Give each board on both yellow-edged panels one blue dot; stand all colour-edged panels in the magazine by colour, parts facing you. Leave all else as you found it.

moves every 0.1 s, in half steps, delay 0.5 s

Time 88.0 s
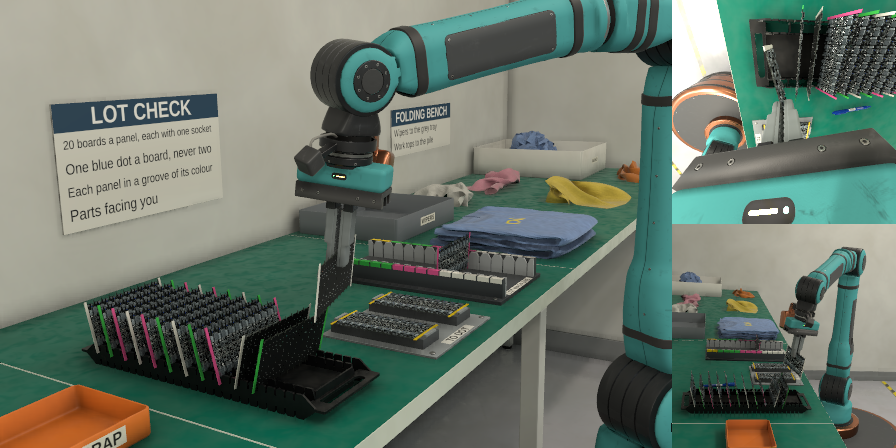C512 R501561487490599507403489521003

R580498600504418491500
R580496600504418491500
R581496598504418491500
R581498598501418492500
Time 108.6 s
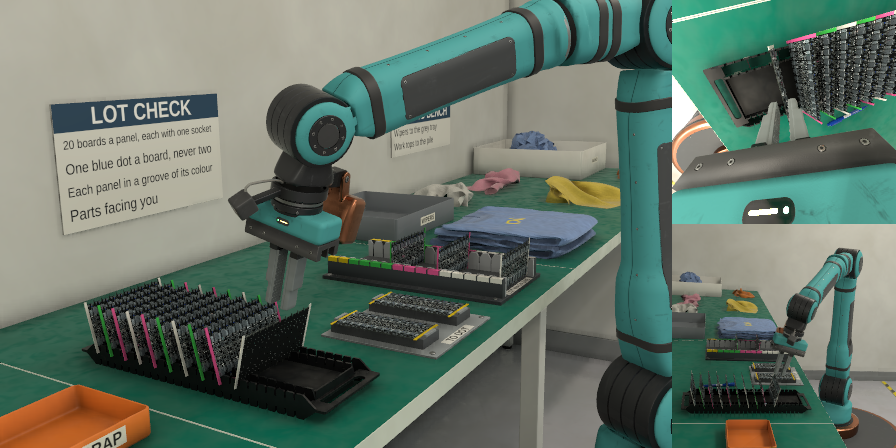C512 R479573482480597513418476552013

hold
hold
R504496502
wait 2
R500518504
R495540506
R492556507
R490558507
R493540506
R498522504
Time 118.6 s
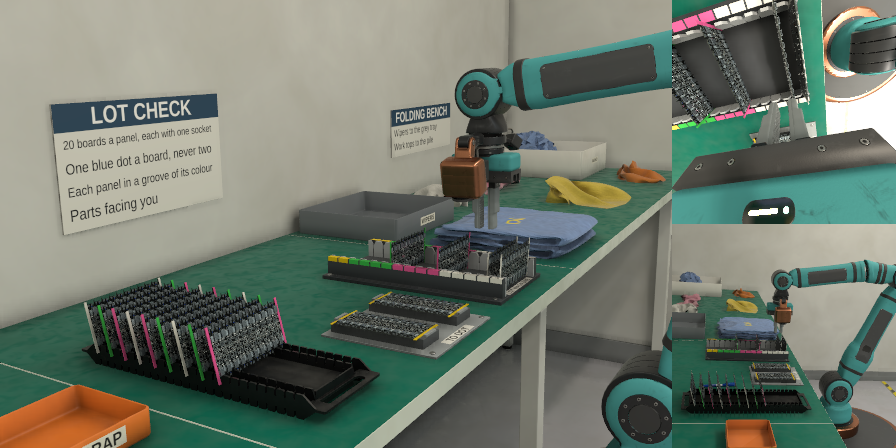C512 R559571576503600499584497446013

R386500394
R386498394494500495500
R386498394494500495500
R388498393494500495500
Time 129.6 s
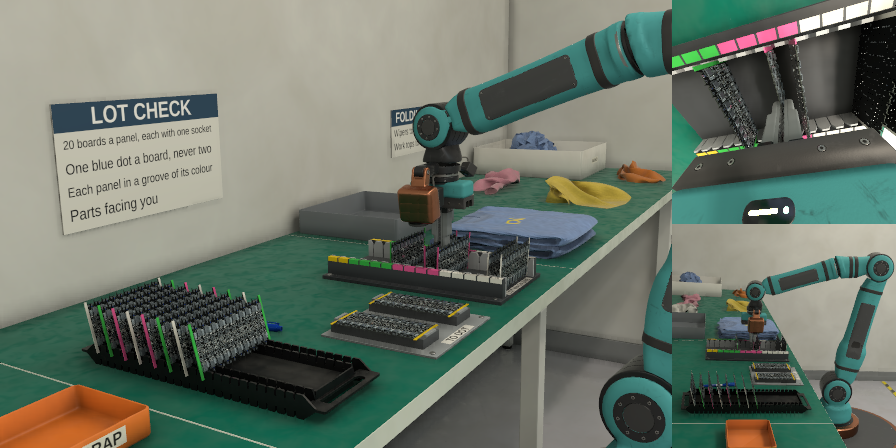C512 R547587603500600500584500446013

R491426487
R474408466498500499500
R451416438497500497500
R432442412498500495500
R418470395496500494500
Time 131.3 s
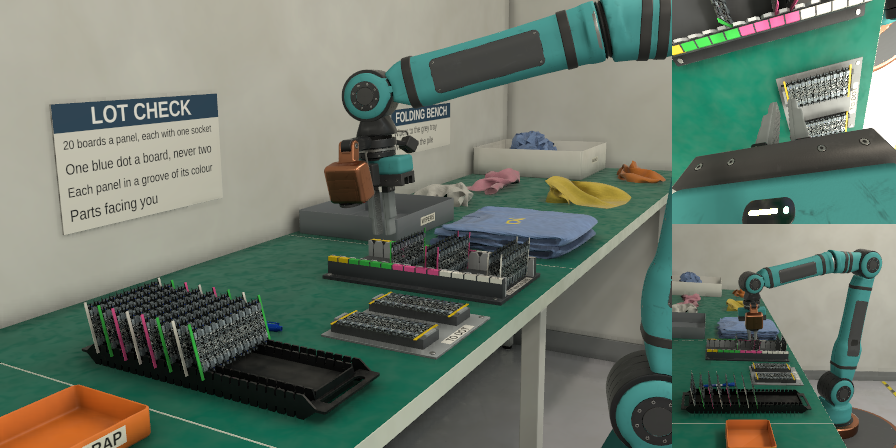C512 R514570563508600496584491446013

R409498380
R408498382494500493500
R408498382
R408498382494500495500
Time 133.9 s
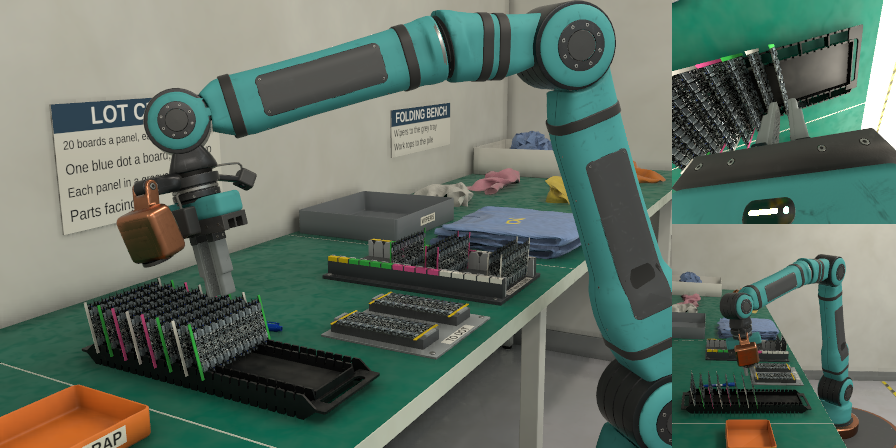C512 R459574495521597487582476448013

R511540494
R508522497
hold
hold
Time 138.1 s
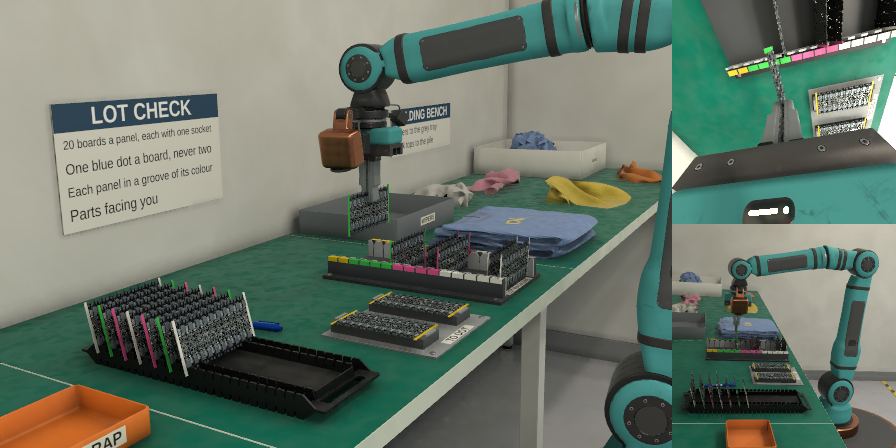C512 R515560594499600499584500446003

R511566518502500501500
R505542504
hold
hold
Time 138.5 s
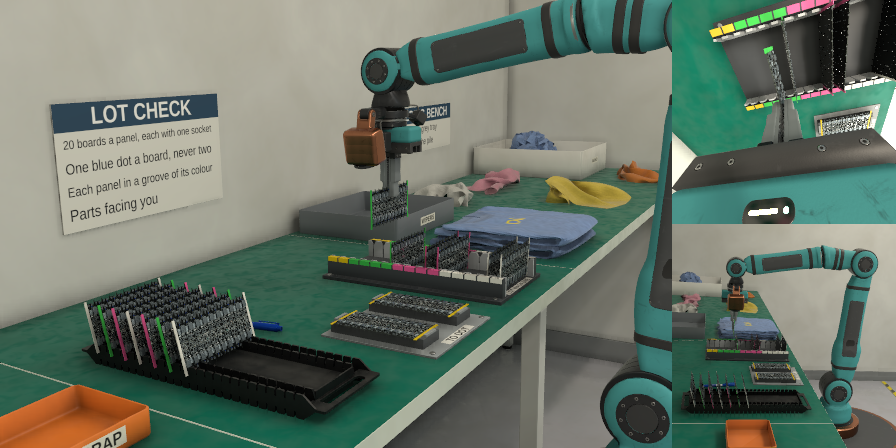C512 R525564613500600499584500446003

hold
hold
hold
hold
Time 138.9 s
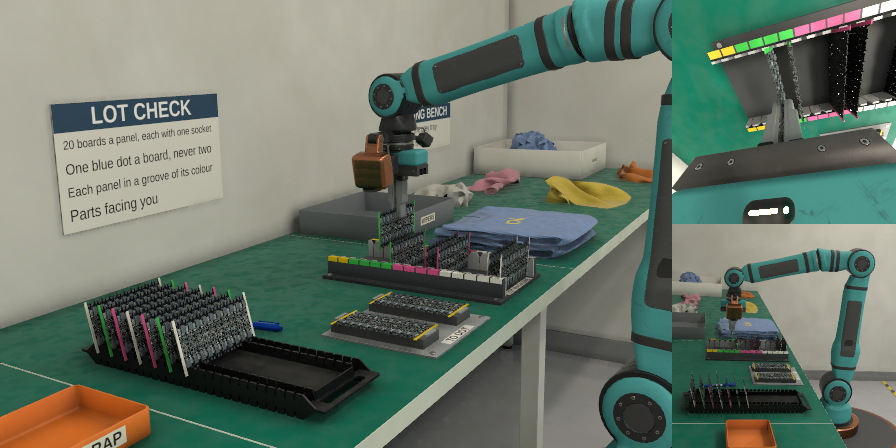C512 R527574616500600500584500446003

hold
hold
R500498500
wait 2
R501514498
R500530500
R500544500
R500548500
R501548498
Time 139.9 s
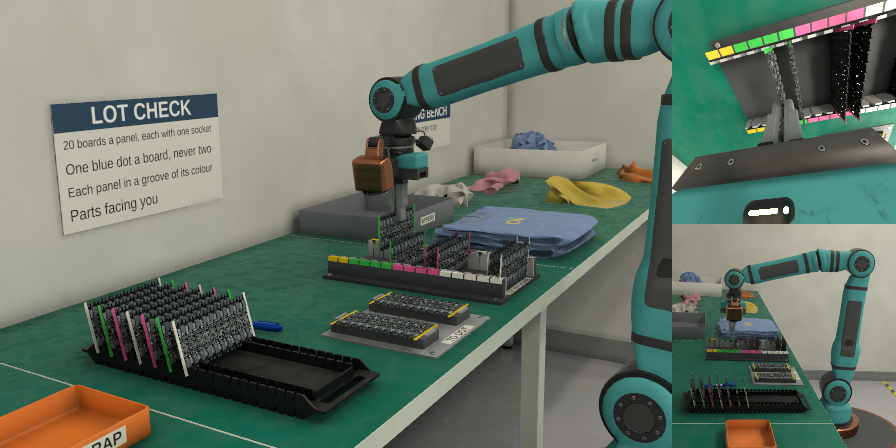C512 R527574617500600500584500446003

R501546498
R503534499
R503520499
hold
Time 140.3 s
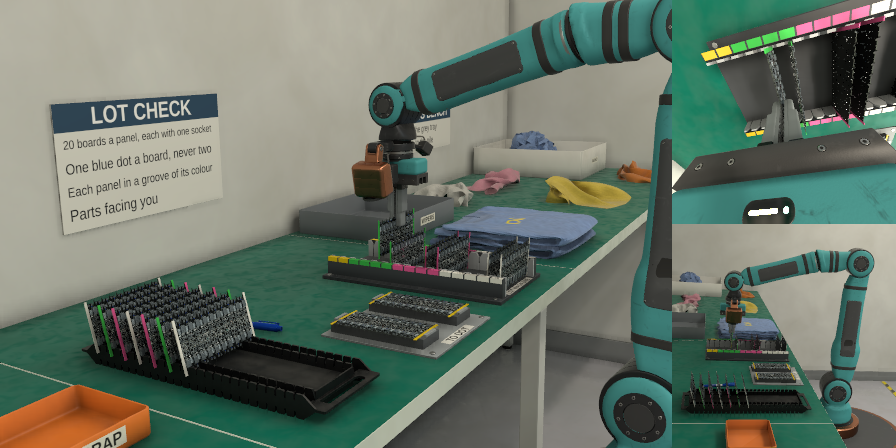C512 R527579617500600500584500446003

hold
R501500498500500500510
hold
hold
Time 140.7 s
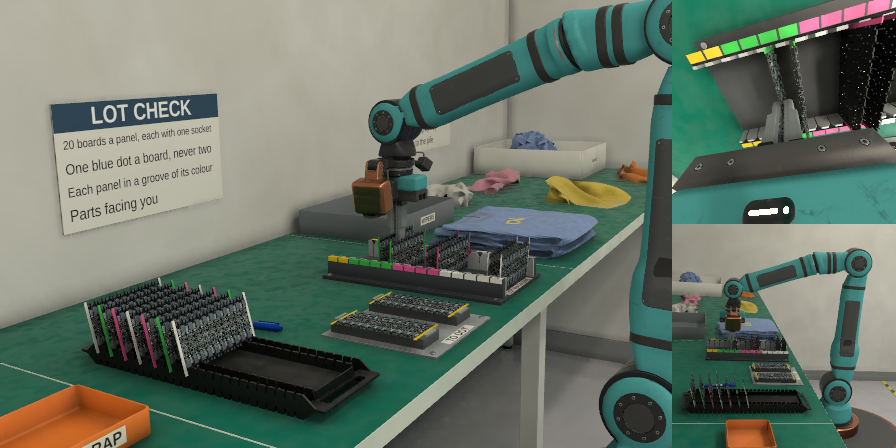C512 R527586617500600500584500446003

hold
R503492499
R503468499
R500440496
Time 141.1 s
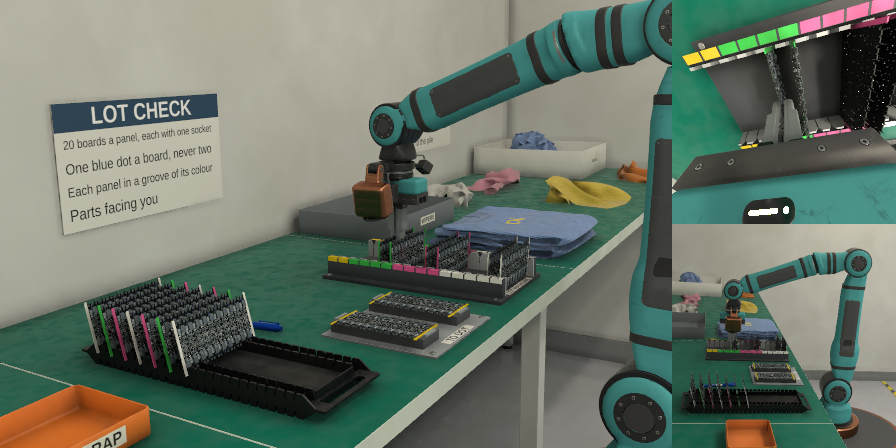C512 R527587617500600500584500446012

R486414476
R470408449499500497500
R451428419498500495500
R437456395496500494500
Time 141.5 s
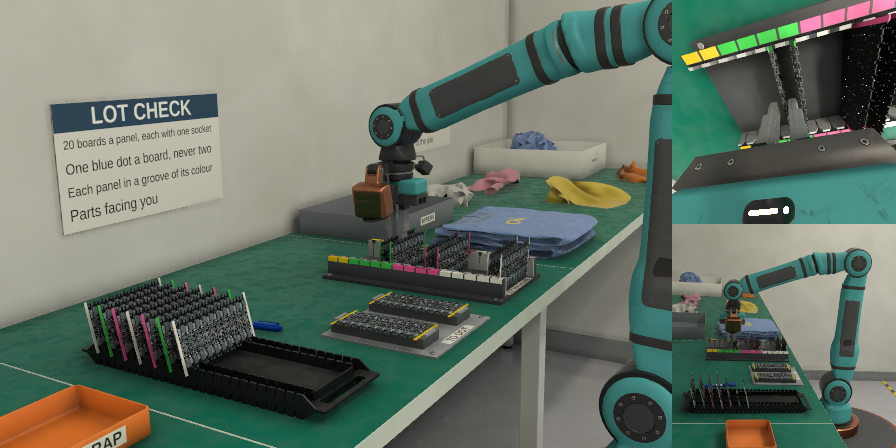C512 R527586617500600500584500446013

R429480380496500494500
R425492374494500493500
R422496371
R422498371494500493500
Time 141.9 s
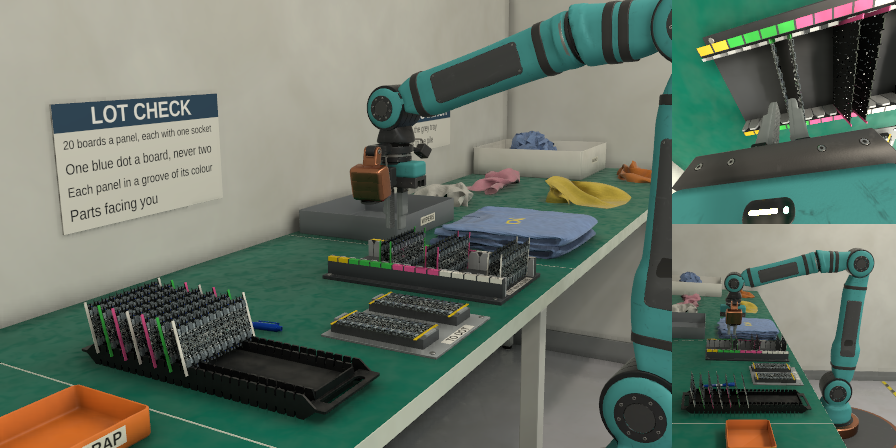C512 R524575613500600500584500446013

R422498371494500495500
R424498372494500495500
R424498372494500495500
R424498372495500496500
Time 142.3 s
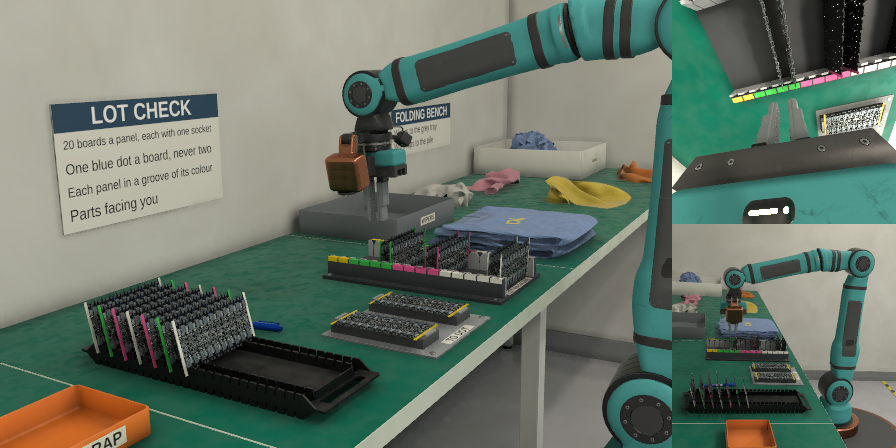C512 R513571595504600498584495446013

R424498372494498493500
R424498372
R424498372494500493500
R422498371494500495500
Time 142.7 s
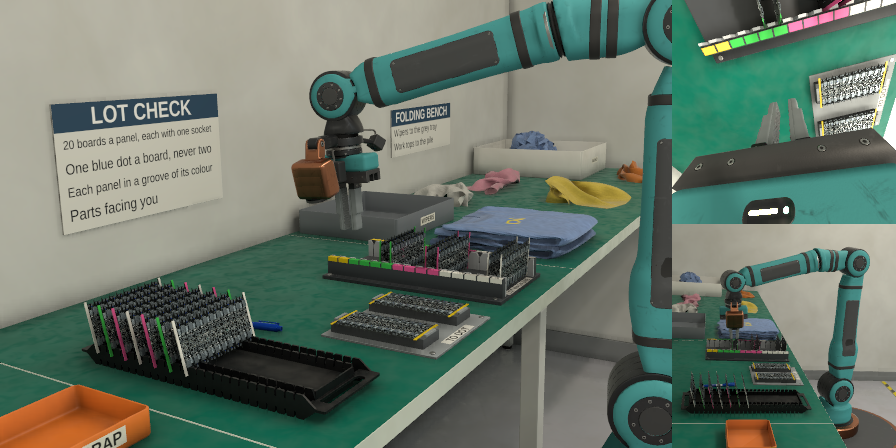C512 R500570575508600496584491446013

R424498372494500493500
R424498372494500495500
R424498372494500495500
R424498372494500495500
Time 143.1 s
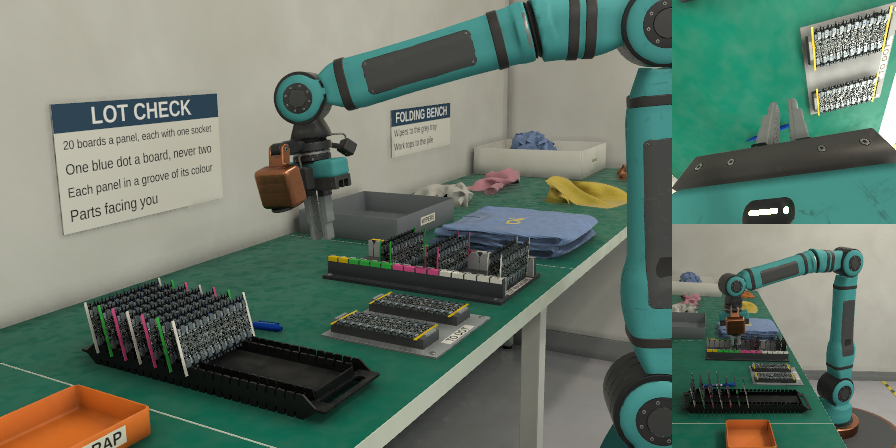C512 R490570558511599494584488446013

R424498372494500493500
R424498372494500493500
R423500373496500494500
R427504379495500496500
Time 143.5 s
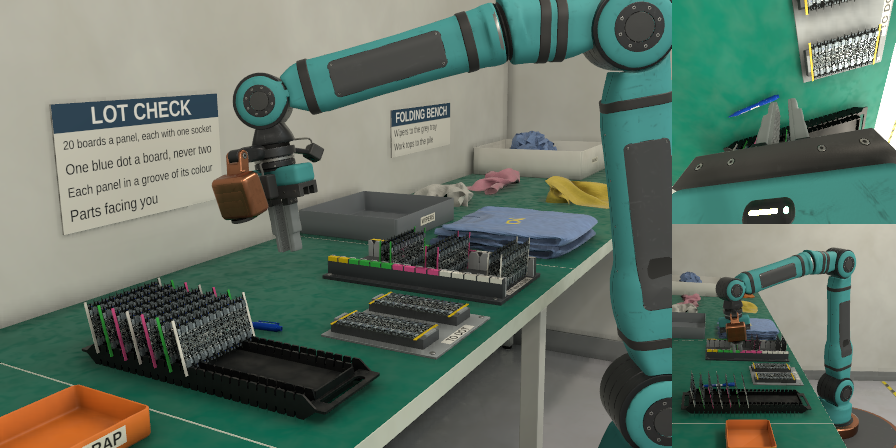C512 R476570536515599491583483447013

R440514399495500496500
R456522423
R475520454
hold
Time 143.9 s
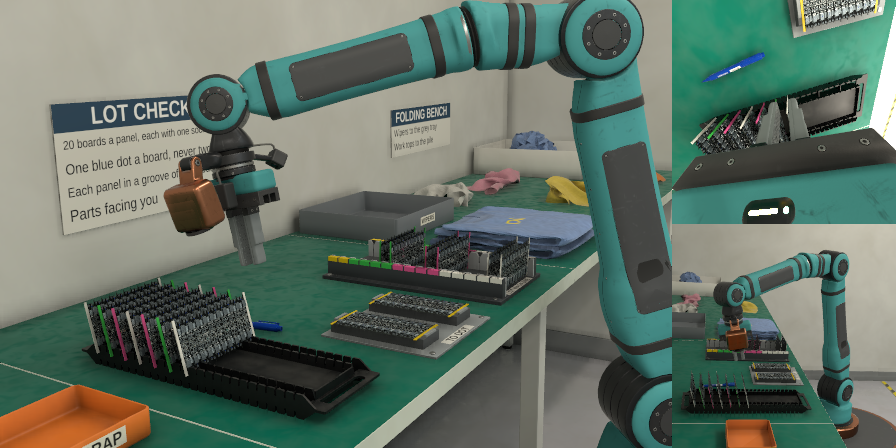C512 R463570516518598489582479447013

hold
hold
hold
hold
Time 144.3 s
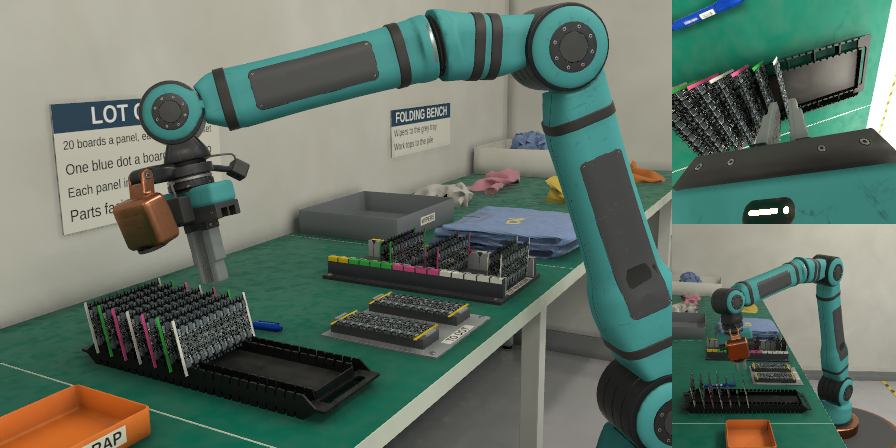C512 R454572501521597487582476448013

hold
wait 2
R504496502
hold
hold
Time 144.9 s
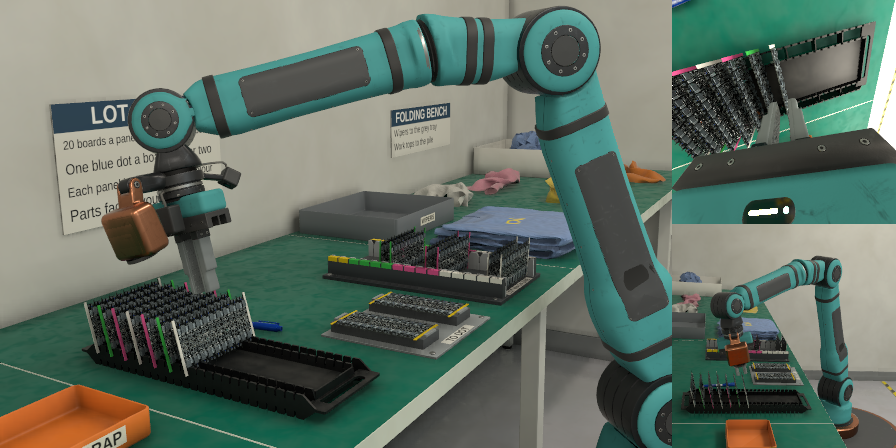C512 R453574499521597487582476448013

R508518497
R513540495
R517556492
R517556492
R511540494
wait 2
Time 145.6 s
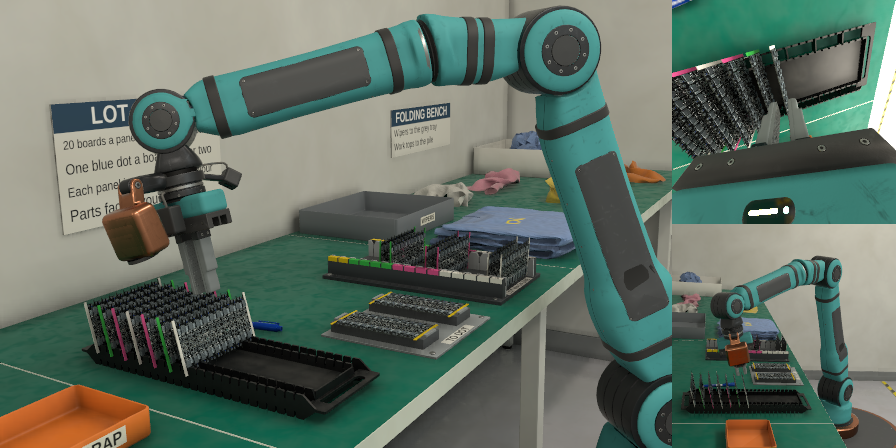C512 R453576499521597487582476448013

hold
hold
R503496499500500500486
hold
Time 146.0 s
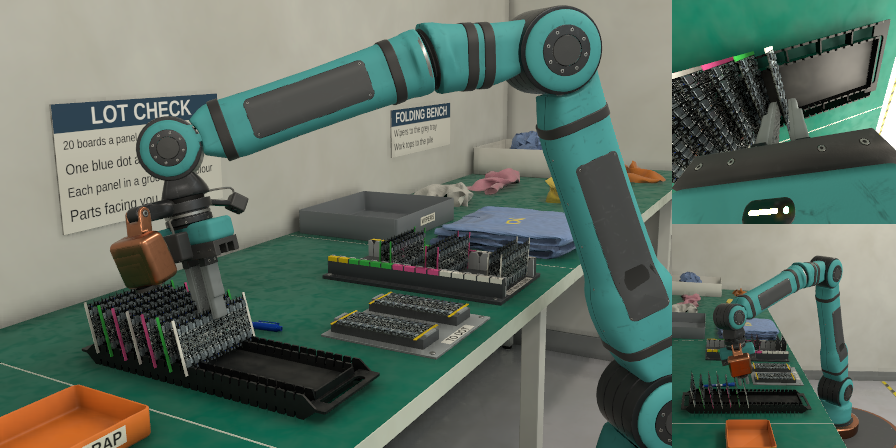C512 R455583498521597487582475448013

hold
hold
R503494499
R503484499503500503500
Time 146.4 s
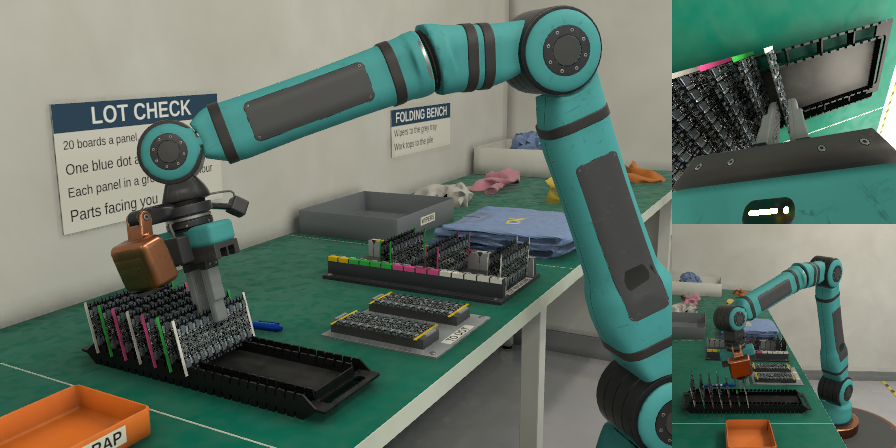C512 R455584498521597487582475448004

R503466499505500509500
R504438500509500515500
R507414503513500521500
R519392515516500527500
R537386530517500530500
R568404555515500524500
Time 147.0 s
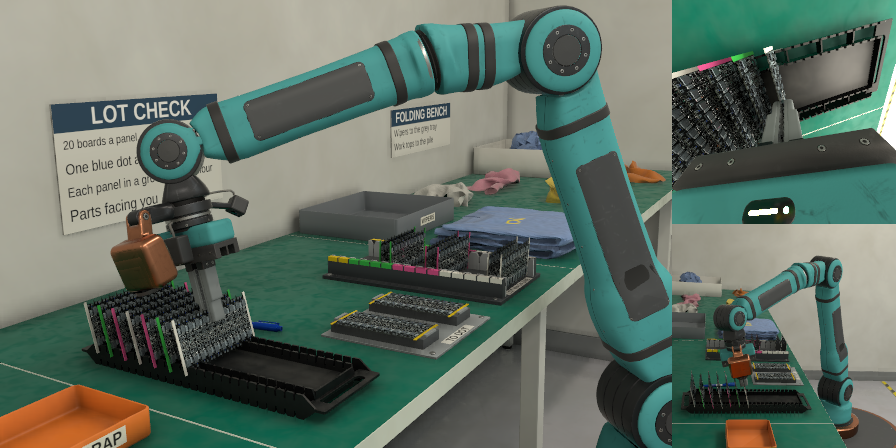C512 R455583498520597487582476448003

R594436575510500518500
R610468591
R619486597
R620494600
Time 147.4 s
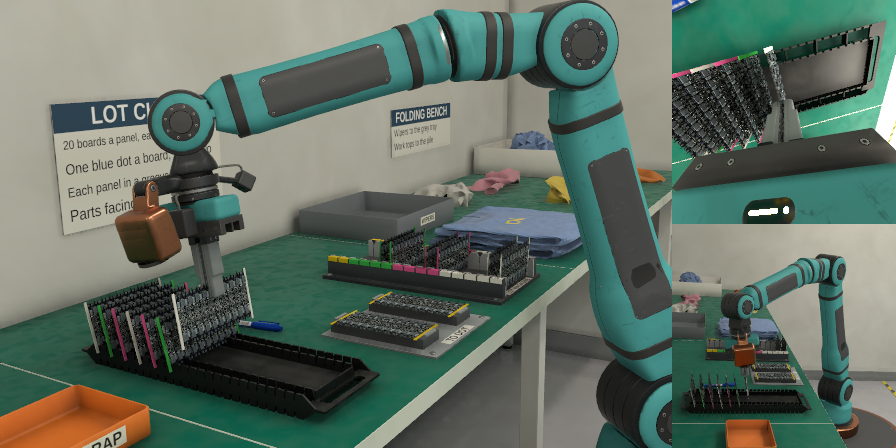C512 R456570499509599494584489447003

R620496598
R622496599
R622496599
R622496599
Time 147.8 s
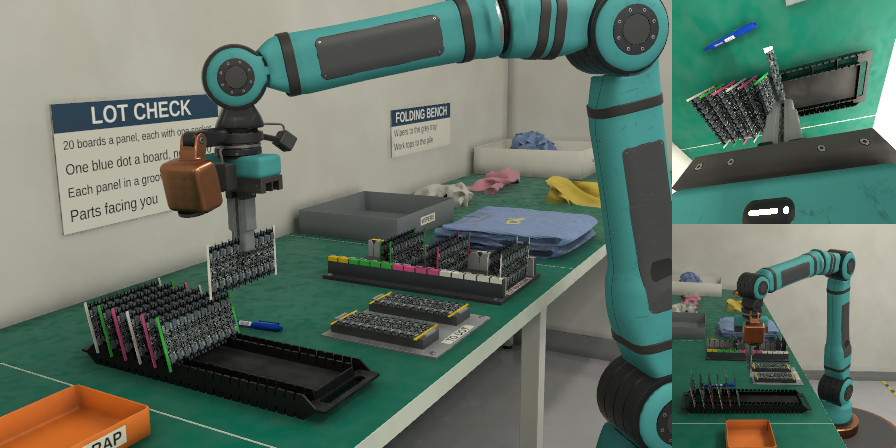C512 R470560510500600499584500446003

R621496601
R621496601
R621496601
R621498601
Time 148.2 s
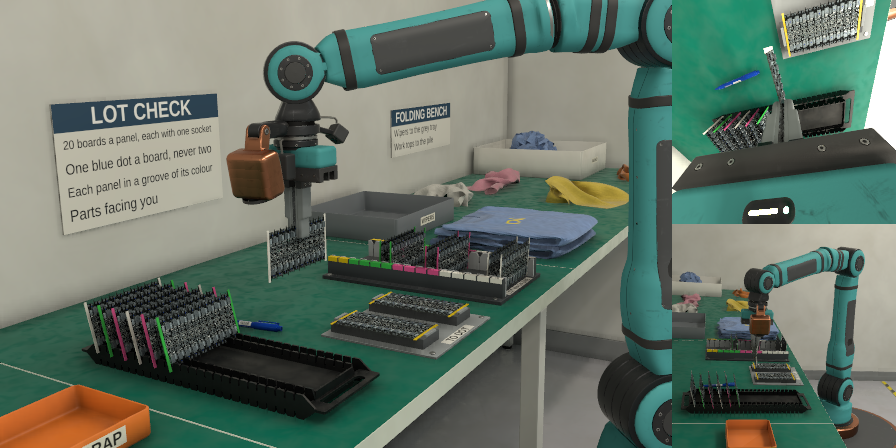C512 R486560523500600499584500446003

R622498599
R622498599503502499500
R622496599
R620496600
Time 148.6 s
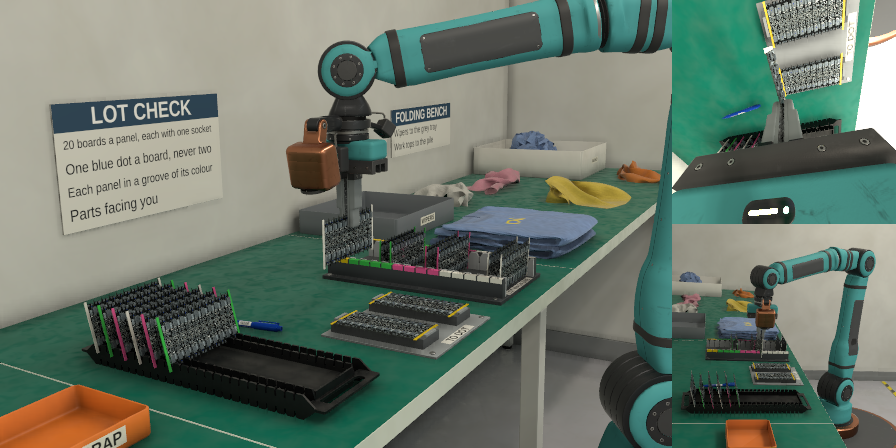C512 R507560541499600499584500446003

R620496600
R620498600
R620498600
R619500597
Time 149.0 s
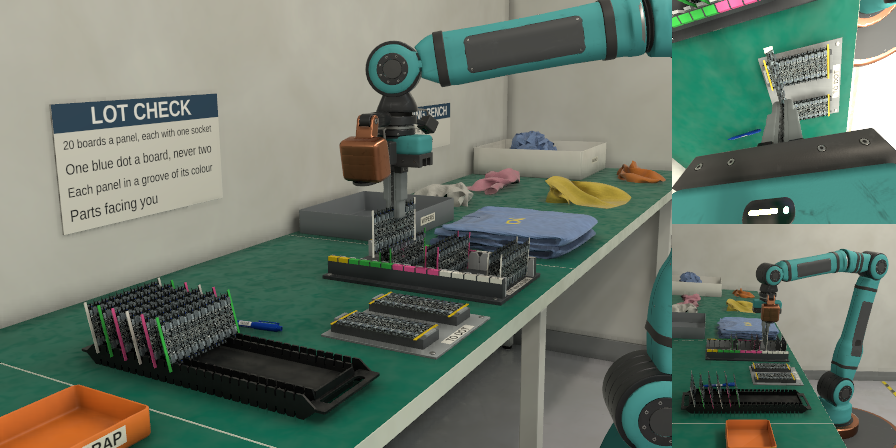C512 R526560556499600499584500446003

R615504596
R601528583
R585556569
R556576547
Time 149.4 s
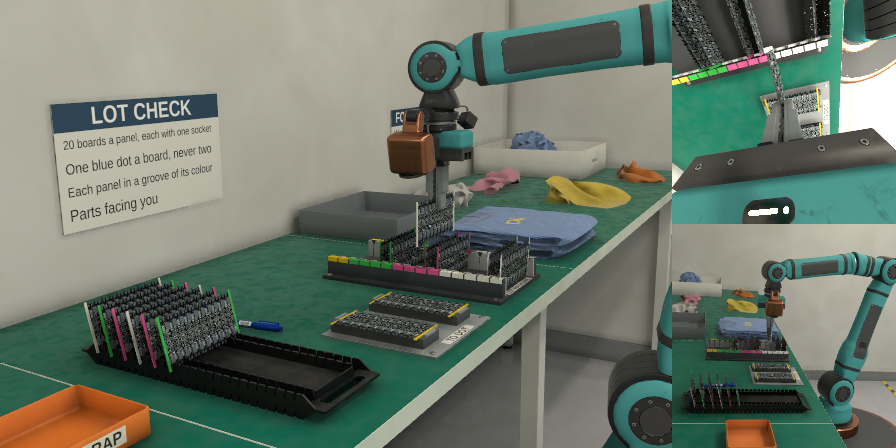C512 R545560572499600499584500446003

R532580527
R512558512
R503534503
hold
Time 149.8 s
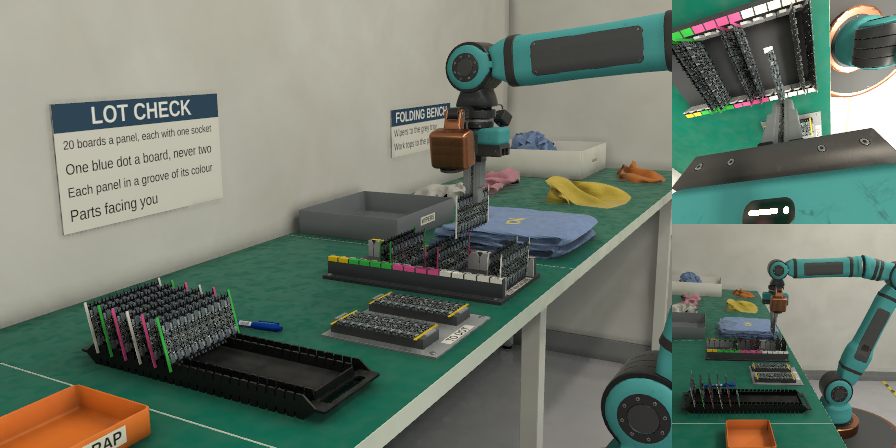C512 R560561584499600499584500446003

hold
hold
hold
hold
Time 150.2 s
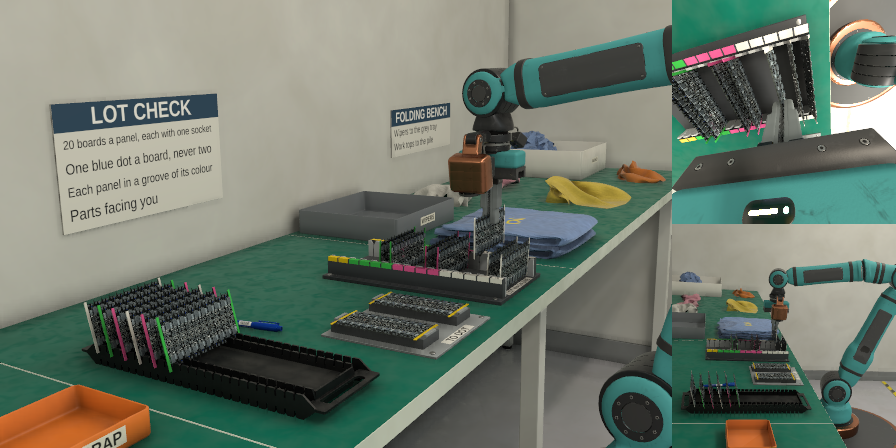C512 R567574590500600500584500446003

hold
hold
R499498497
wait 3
R500514500
R500530500
R500544500
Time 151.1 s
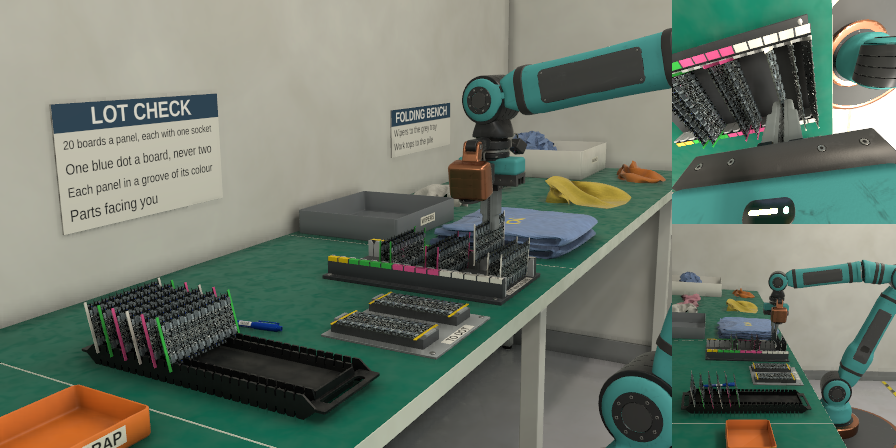C512 R567575590500600500584500446003

R500548500
R503550499
R503548499
R503536499
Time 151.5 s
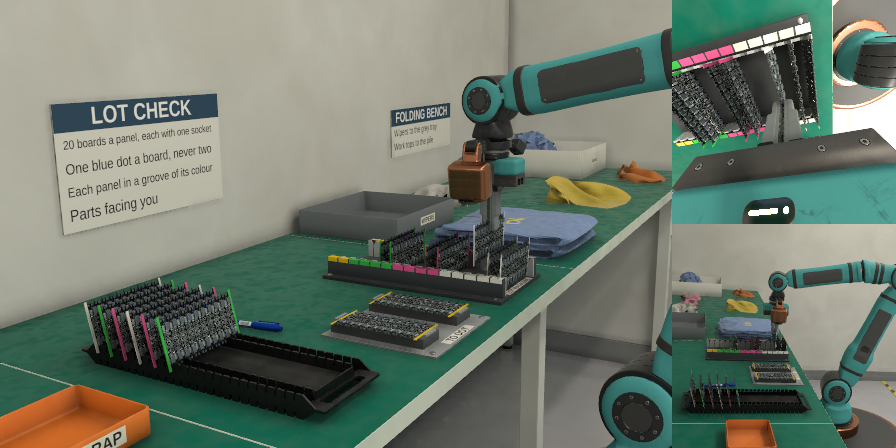C512 R567576590500600500584500446003

hold
R501506498
hold
hold
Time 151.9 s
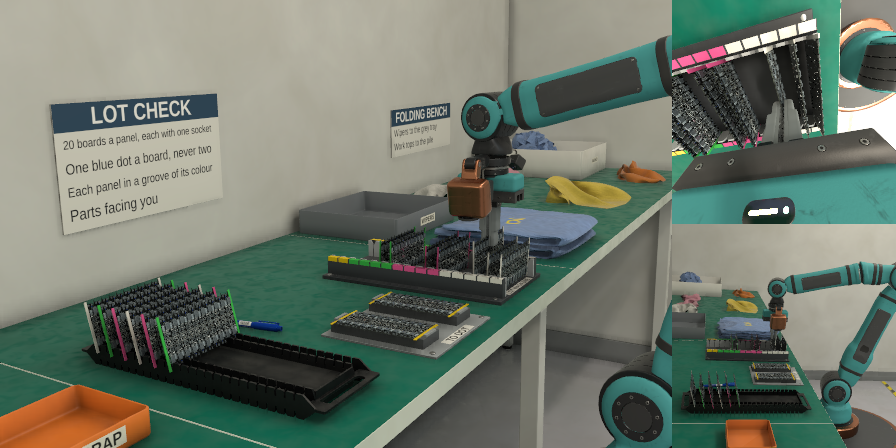C512 R567584590500600500584500446003

R501500498500500500510
hold
hold
hold
R500484500
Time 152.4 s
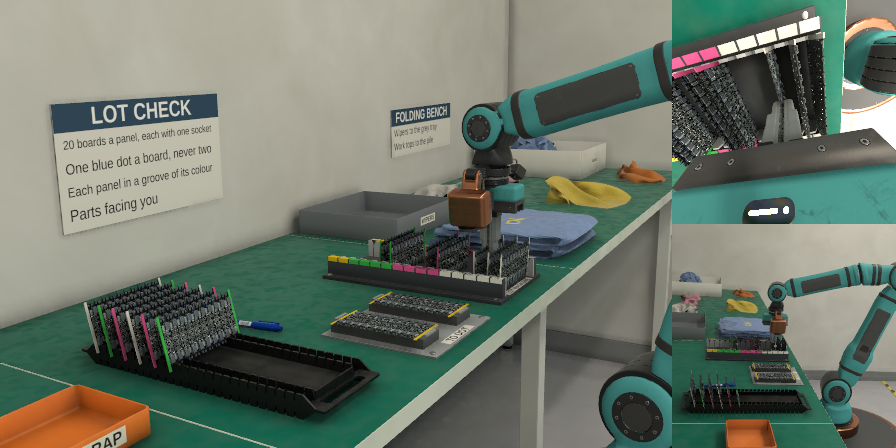C512 R567587590500600500584500446003

R500456500
R489428491
R468408474498500499500
R440416453499500497500
R413442435497500497500
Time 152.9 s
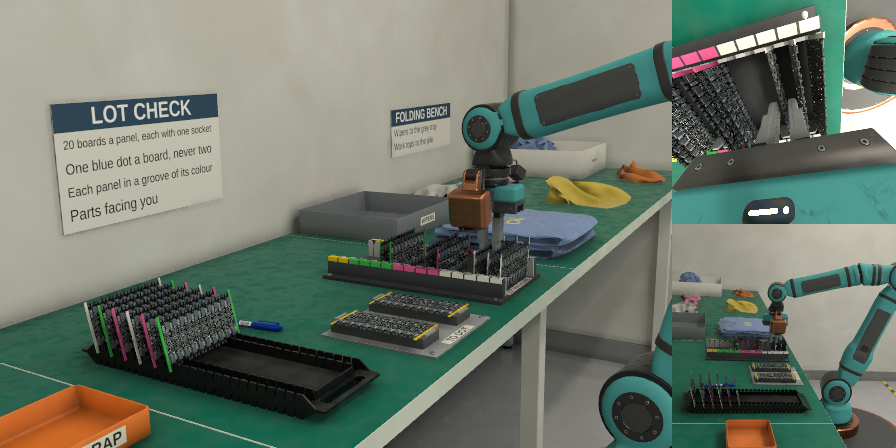C512 R567587590500600500584500446013

R395470422496500494500
R385488413496500494500
R382496412496500494500
R383498410495500496500
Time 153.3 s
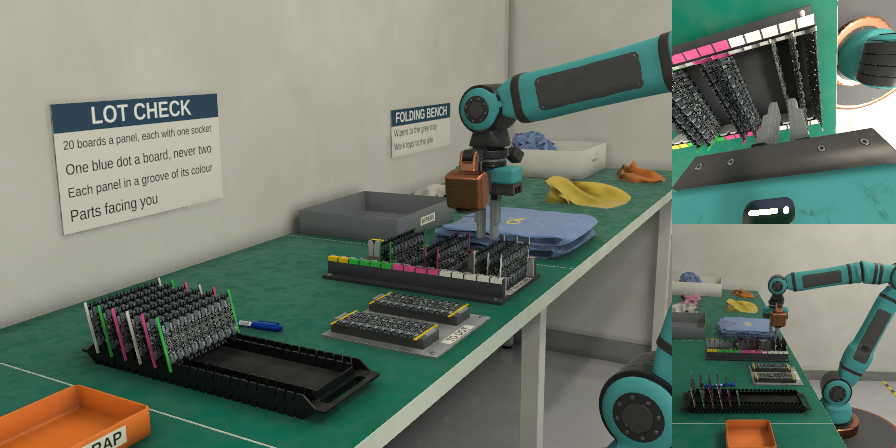C512 R563575588500600500584500446013

R383498410494500495500
R381500409494500495500
R382500407494498495500
R382500407495498496500
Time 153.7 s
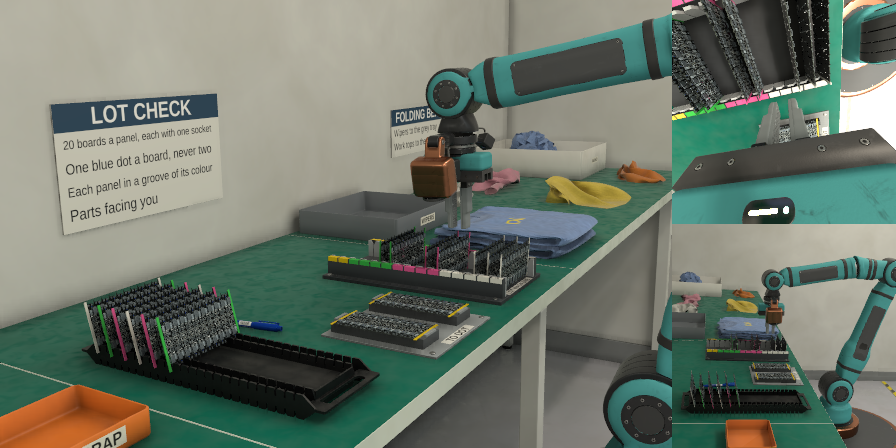C512 R547571576504600499584496446013

R383498408495500496500
R383498410495500496500
R383498410494500495500
R381498409494500493500
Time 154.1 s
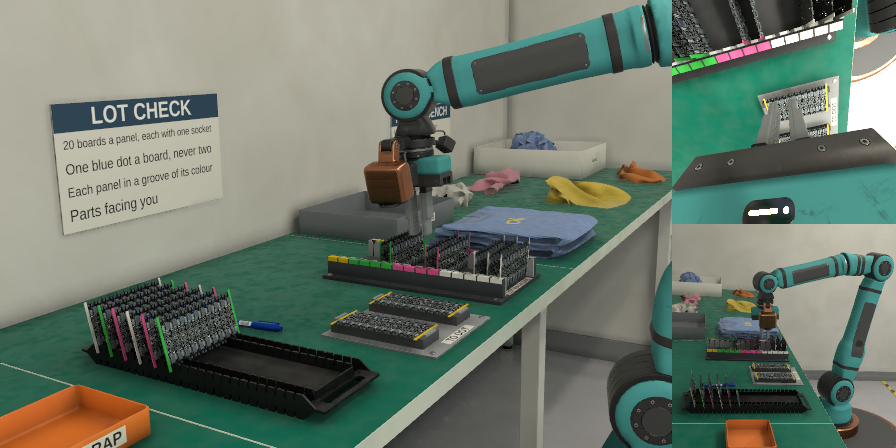C512 R528571562507600496584492446013

R383498410
R382500412496500494500
R382500412495500496500
R382498412494500495500
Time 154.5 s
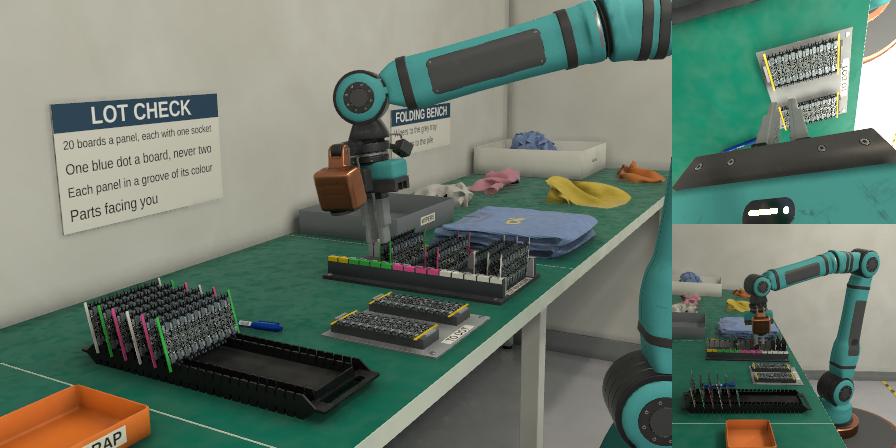C512 R510570548510599494584489446013

R383498410495500496500
R384496411495500496500
R384498411496500494500
R386498412496500494500
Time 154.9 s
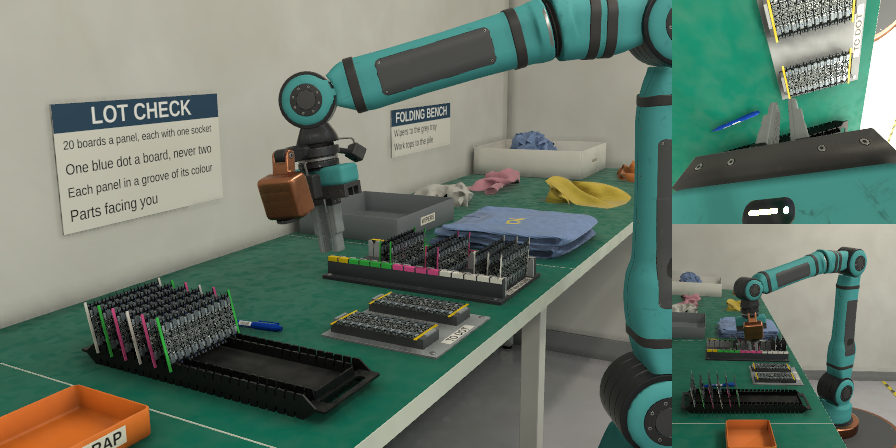C512 R493570536513599493583485447013

R385500413496500494500
R387500414495500496500
R401508423495500496500
R420518438
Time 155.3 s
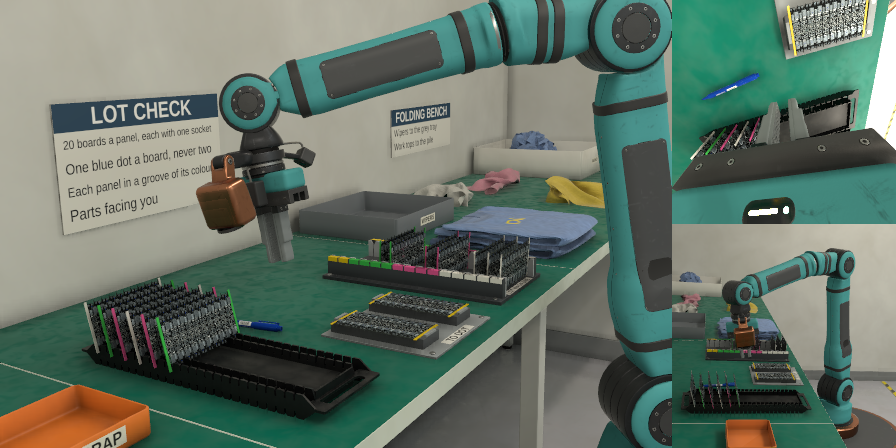C512 R472570521517598490583481447013

R448522459496500498500
R473514477
R490506489
hold
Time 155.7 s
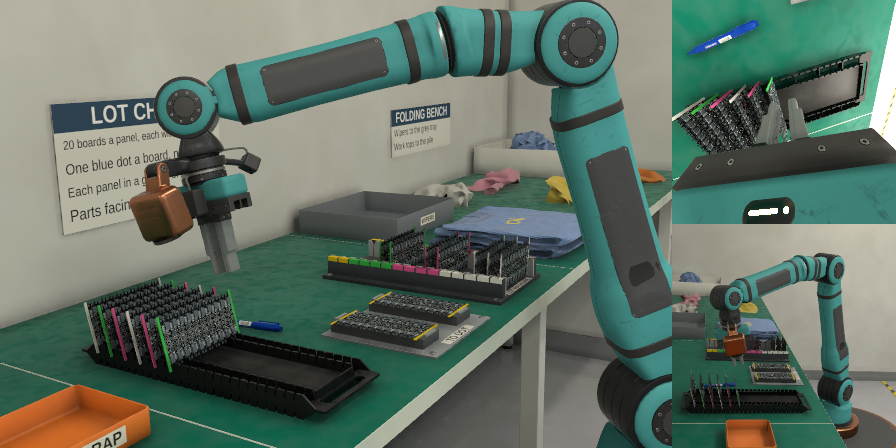C512 R454570508520597488582477448013

hold
hold
hold
hold
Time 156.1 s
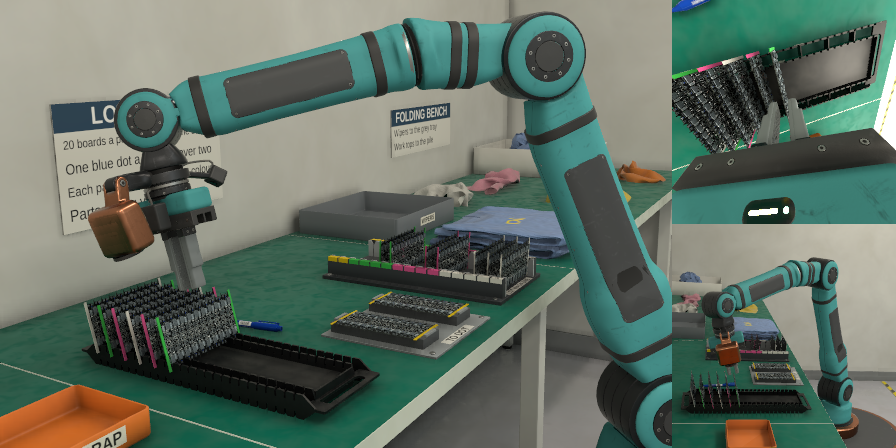C512 R447573503521597487582476448013

hold
hold
R504496502
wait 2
R508516497
R514538493
R517554492
R517554492
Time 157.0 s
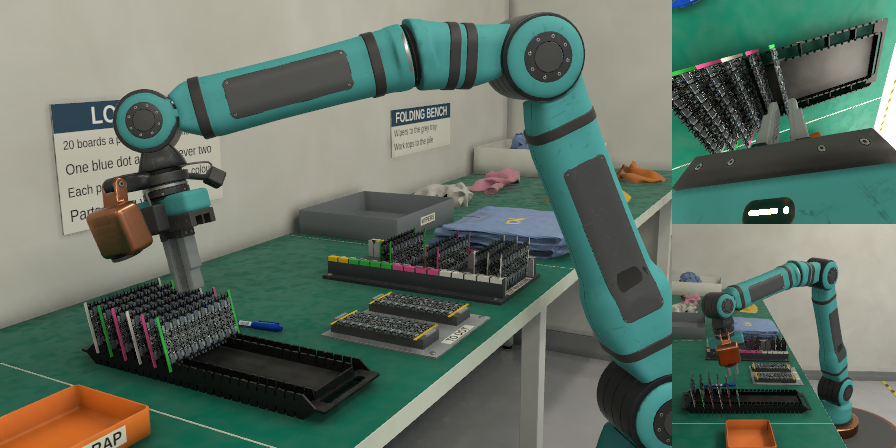C512 R447574503521597487582476448013

R511538494
R508520497
hold
hold
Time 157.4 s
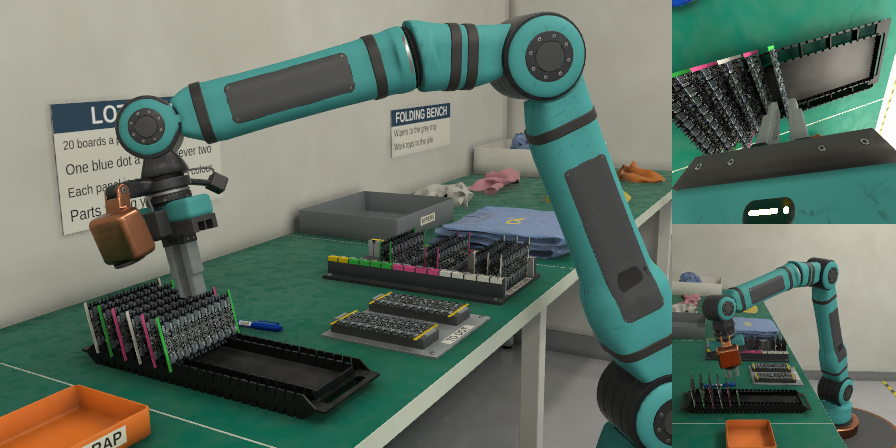C512 R448578502521597487582475448013

hold
R503498499500500500486
hold
hold
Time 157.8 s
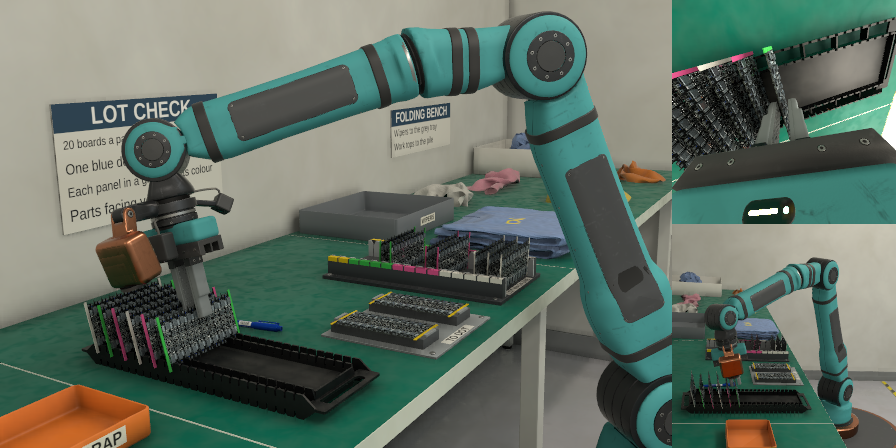C512 R449583501521597487582476448013

hold
R502496501
R502484501503500503500
R502468501506500507500
R503442499509500515500
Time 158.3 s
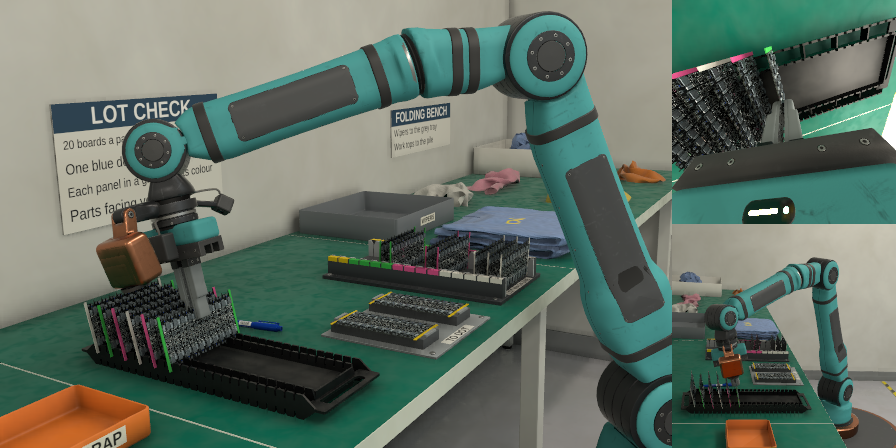C512 R449583501521597487582475448004

R505418502513500521500
R513396515516500527500
R523386532517500530500
R542402563515500526500
R559430592510500518500
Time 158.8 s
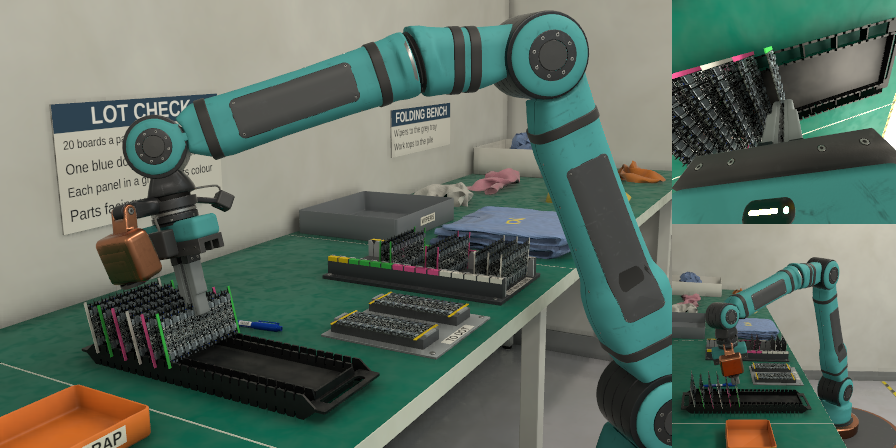C512 R449580501518598489582479447003

R571464615
R576482624
R579494627502500501500
R580496628
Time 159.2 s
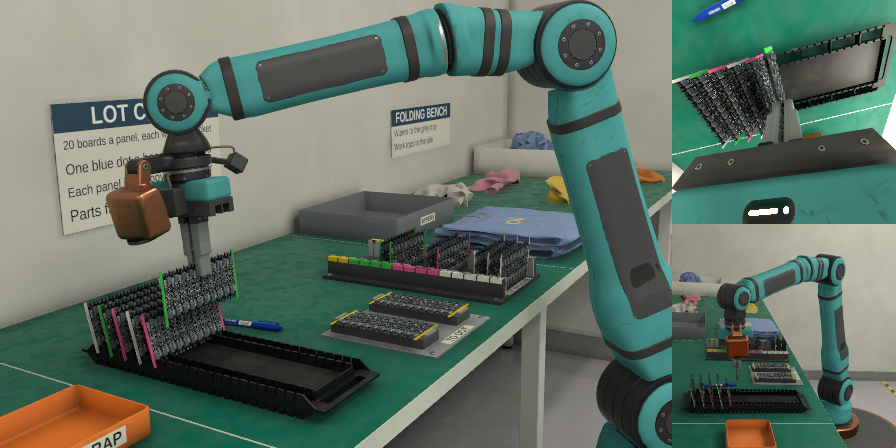C512 R452564505504600497584495446003

R580496628
R580496628
R580496628
R580496628
